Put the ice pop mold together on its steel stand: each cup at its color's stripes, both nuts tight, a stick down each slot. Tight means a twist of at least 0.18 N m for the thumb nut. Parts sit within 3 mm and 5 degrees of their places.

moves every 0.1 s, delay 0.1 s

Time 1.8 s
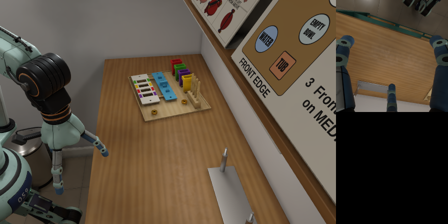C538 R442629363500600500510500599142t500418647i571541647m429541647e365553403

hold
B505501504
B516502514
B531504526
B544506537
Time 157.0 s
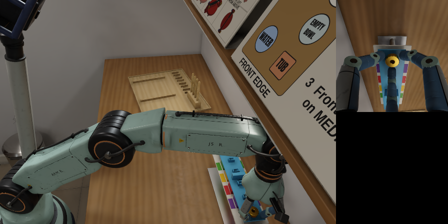C538 R558655345500600499408501539028t500479647i519511646m481511647e473605360

R500500499501502500500t500505500i496498500m504498500
R500501500500506500500t500501500i496498500m500500499
R499501500500526500500t500502499i498498499m503498499
R499500500500547500500t500506497i493496496m508495496
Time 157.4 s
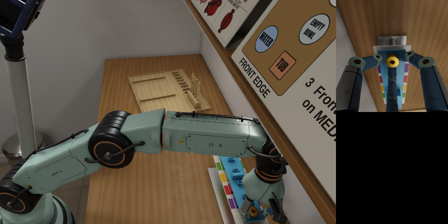C538 R558655345500600500417500556025t500480647i518510647m482511647e473605360

R500500500500556500500t500511495i488494494m513492494
R500500500500558500500t500512494i487494493m514491492
R500500500500559500500t500511495m513491493
R500500500500559500500
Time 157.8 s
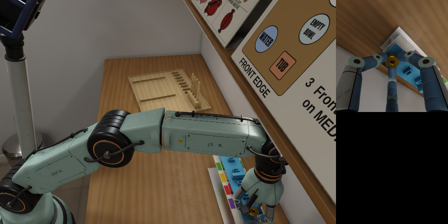C538 R558655345500600500478500598022t500482646i517509646m483510646e473604360

R500500500500559500500
R500500500500558500500
R500500500500559500500
R501500500500559500500
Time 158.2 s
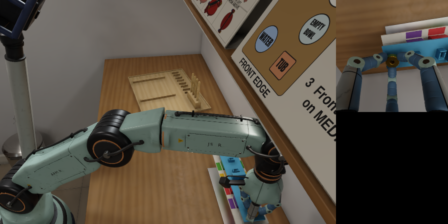C538 R558655345500600499562500579022t500482646i517509646m483510646e473604360

R501500500500559500500
R500500500501558500500
R500500500501558500500
R501500499500559500500
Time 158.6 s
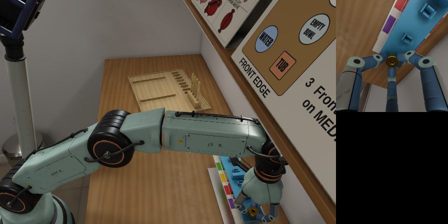C538 R558656345500600500600500501022t500481646i517509646m483510646e473605360

R501500499500559500500
R500500499500559500500
R500500499500558500500
R500500499500559500500
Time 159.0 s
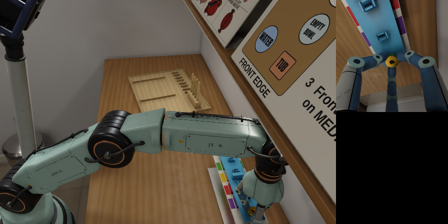C538 R558656345500600500555500416022t500481646i517509646m483509646e473605360

R500500499500559500500
R500500499500558500500
R500500499500558500500
R500500499499559500500
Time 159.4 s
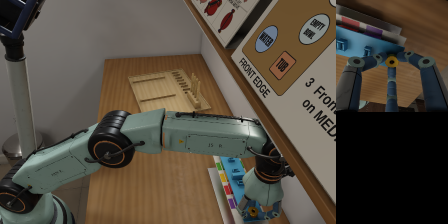C538 R558656345500600500481500402022t500481646i517509646m483509646e473605360

R500500499499559500500
R500500499500558500500
R500500499500558500500
R500500500500554500500
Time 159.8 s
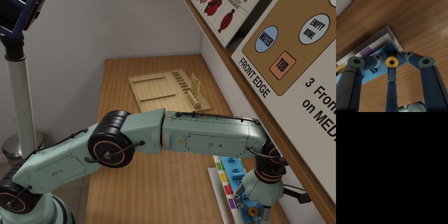C538 R558656345500600500407500464022t500481646i516509646m483509646e473605360

R500500500500534500500
R500500500500512500500
Rt500510496i490496496m511493495
Rt500508497i492497497m508494496
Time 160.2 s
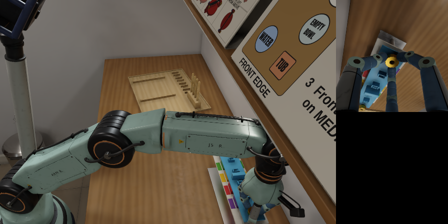C538 R558656345500600500400500493022t500481646i517510646m483509646e473605360

Rt500506498i494497498m506496498
Rt500502499i498499499m502498499
R500500500500495500500t500499500i501500500m499500500
R500500500500474500500t500497500i503501500m498501500
R500500500500453500500t500496500i503501500m497502500
R500500500500444500500
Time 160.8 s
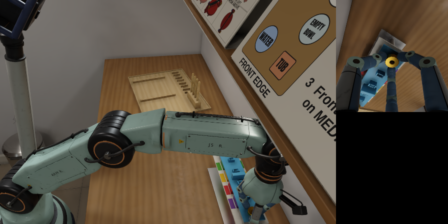C538 R558656345500600500406500467027t500479647i518511646m480510647e473605360

R500500500500441500500
R500500500500441500500t500499500i501501500
R500500500500442500500t500499500i501501500m500501500
R500500500500441500500t500499500i501501500m500501500
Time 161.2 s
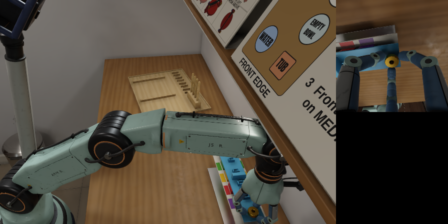C538 R558656345500600500467500406031t500476647i520512646m479512647e473605360

R500500500500441500500
R500500500500442501500
R500500500500442501500i501500500
R500500500500442500500
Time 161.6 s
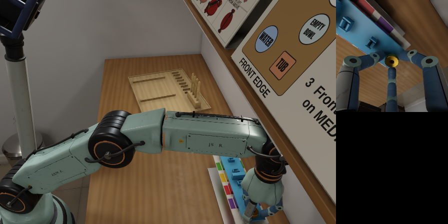C538 R558656345499600499553500415033t500475647i521512646m479512647e474605360

R500500500500442500500
R500500500500441500500
R500500500500442500500
R499500500500442501500
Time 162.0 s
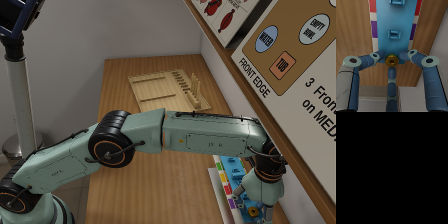C538 R558656345500600499599500487033t500475647i522512646m479512647e473605360

R500500500500442501500
R500500500500442500500
R500500500500441500500
R500499500500442500500
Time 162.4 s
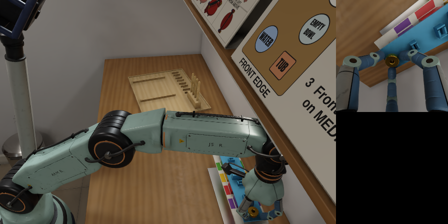C538 R558656345500600499573500569033t500475647i522512646m479512647e473604360

R500500500500441501500
R500500500500442501500
R500500500500442500500
R500500500500441500500
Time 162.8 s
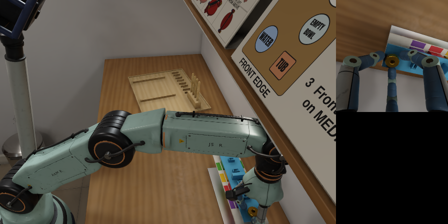C538 R558656345500600499492501600033t500475647i522512646m479512647e473605360

R500500500500441500500
R500500500500441500500
R500500500500445500500
R500500500500466500500
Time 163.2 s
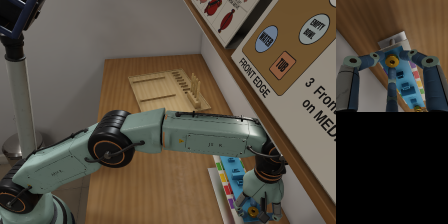C538 R558655345500600499418501557033t500475647i522512646m479512647e473605360

hold
hold
hold
R500500500500501500500t500505500i496498500m505497500
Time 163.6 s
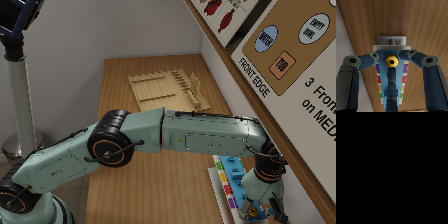C538 R558656345500600499408501539033t500475647i522512646m479512647e473605360

R500500500500502501500
R500500500500502501500t500505500
R500500500500506500500t500505500i496498500
R500500500500526500500t500500499i496498500m500500499
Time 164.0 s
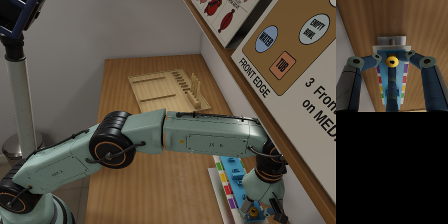C538 R558655345500600499410500544025t500480647i518510646m482511647e473605360

R500500500500547500500t500501499i499500500m502499499
R500501500500557500500t500506498i495498498m507495497
R500501500500558500500t500510496i490495494m512492494
R500500500500558500500t500513495i486493493m515490493
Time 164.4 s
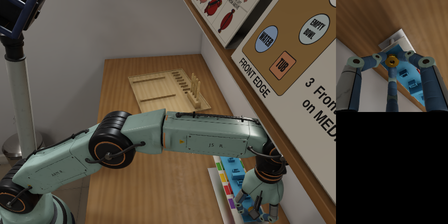C538 R558656345500600500468500595023t500481647i517509646m483511647e473605360

R500500500500558500500
R500500500500559500500t500511495m513490493
R500500500500559500500
R500500500499558500500
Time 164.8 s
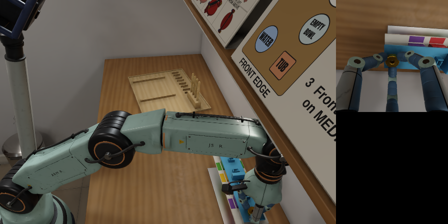C538 R558656345500600500554500584022t500481646i517509646m484510647e473605360

R500500500499558500500
R500500500500559500500
R500500500500558500500
R500500500500558500500
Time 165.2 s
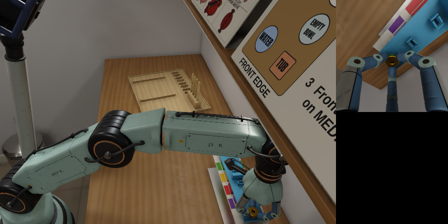C538 R558656345500600499599500511022t500481646i517509646m484510647e473605360

R500500500500558500500
R500500500500558500500
R500500500500558500500
R500500499500559500500
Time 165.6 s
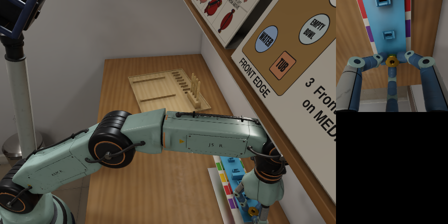C538 R558656345499600499579500439022t500481646i517509646m484510647e473605360

R500500499500559500500
R500500500499559500500
R500500500499559500500
R500500499500558500500
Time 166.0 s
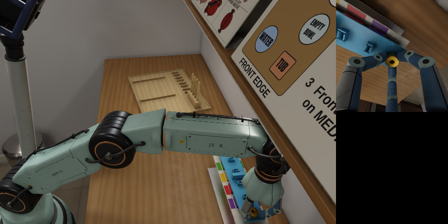C538 R558656345499600499490499400022t500481646i517509646m484510647e473605360

R500500499500558499500
R500500500499558500500i486495493m513490493
R500500500500558500500
R500500500500558500500
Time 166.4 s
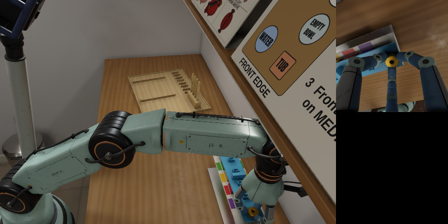C538 R558656345500600500417500445022t500481646i516510646m483510647e473605360

R499500500499554500500
R500500500499533500500i488494494
R500500500500512500500
hold
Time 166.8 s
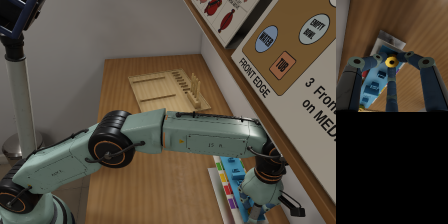C538 R558656345500600500400500494022t500481646i516510646m483509647e473605360

hold
R500500500500499500500t500509497i491495496m511493495
R500500500500494500500t500503499i497498499m504498499
R500500500500474500500t500499500i501500500m499501500
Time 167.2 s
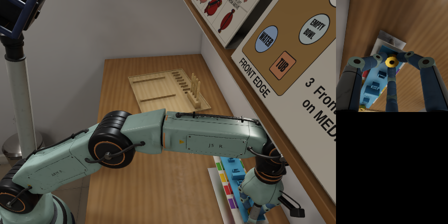C538 R558656345500600500401500490022t500481647i516510646m482509647e473605360

R500500500500453500500t500497500i503501500m497502500
R500500500500443500500t500495500i504502500m496502500
R500500500500441500500
R500500500500442500500m498502500
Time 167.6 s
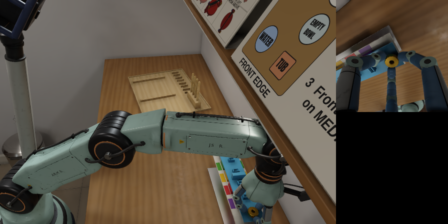C538 R558656345500600499429499429030t500477647i519511646m479511647e473605360

R500500500500442500500
R500500500500441500500i501500500m500501499
R500500500500441500500
R500500500500441500500
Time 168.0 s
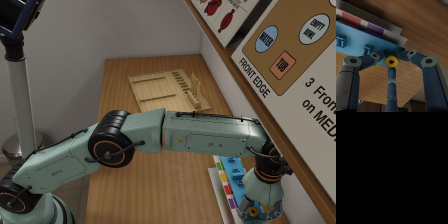C538 R558656345500600499521499402033t500475647i521512646m478512647e473605360

R500500500500441501500
R500500500500442501500
R500500500501441500500
R500500500501442500500
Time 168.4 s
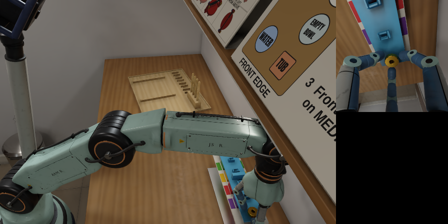C538 R558656345500600499584500446033t500475647i521512646m478512646e473605360

R500500500500442500500
R500500500500441500500
R500500500500441500500
R500500500500441500500
